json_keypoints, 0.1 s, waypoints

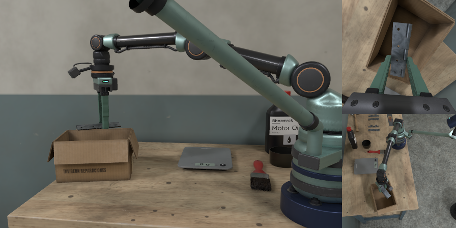R 529 275 156, 2 1 -100, 98 -21 2, 36. Camera -316 644 340, 79 -58 -17, -59 -81 -1
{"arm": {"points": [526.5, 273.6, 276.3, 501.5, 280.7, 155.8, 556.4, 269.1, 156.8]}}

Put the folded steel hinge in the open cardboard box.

{"arm": {"points": [525.7, 273.4, 256.5, 506.2, 279.9, 136.1, 551.4, 270.6, 137.1]}}
